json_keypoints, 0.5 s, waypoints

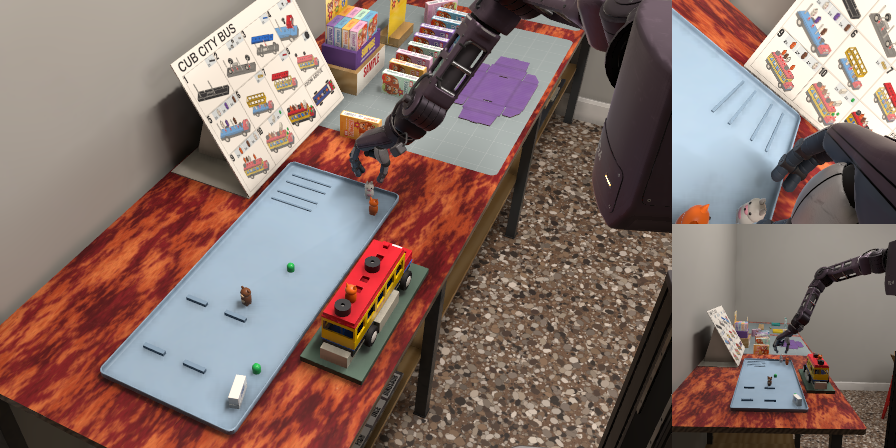R 420 -436 65, 0 0 -100, 89 -46 0, 31, tips 13 18 105, 20 61 105, 6 61 105, -9 34 55, -18 32 50. Base. Camera 370 767 987, 7 -75 -66, -100 -10 0
{"arm": {"points": [419.4, -436.8, 184.8, 397.1, -424.8, 64.8, 442.6, -448.1, 64.9], "thumb": [12.6, 17.5, 104.6], "index": [19.9, 61.3, 105.5], "middle": [5.7, 61.1, 105.0], "ring": [-8.6, 34.0, 55.1], "little": [-18.1, 32.2, 49.8]}, "base": [0.0, 0.0, 0.000]}

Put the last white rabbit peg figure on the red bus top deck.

{"arm": {"points": [419.9, -436.1, 145.4, 397.3, -424.7, 25.3, 443.5, -447.6, 25.5], "thumb": [12.5, 17.6, 104.6], "index": [19.6, 61.9, 105.8], "middle": [5.7, 61.2, 104.9], "ring": [-8.6, 34.1, 54.6], "little": [-17.6, 32.3, 49.2]}, "base": [0.1, 0.2, 0.000]}
